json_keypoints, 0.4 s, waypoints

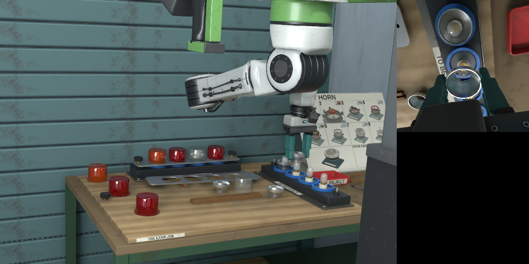R 668 -259 113, 0 0 -100, 0 -100 0, 49. Base. Camera -745 737 511, 89 -41 -20, -41 -91 5
{"arm": {"points": [668.2, -258.7, 233.4, 668.5, -224.0, 113.4, 668.4, -293.4, 113.4]}, "base": [0.0, 0.0, 0.000]}

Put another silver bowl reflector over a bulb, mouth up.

{"arm": {"points": [668.2, -258.7, 202.5, 668.6, -226.2, 82.5, 668.6, -291.5, 82.5]}, "base": [0.2, 0.1, 0.000]}
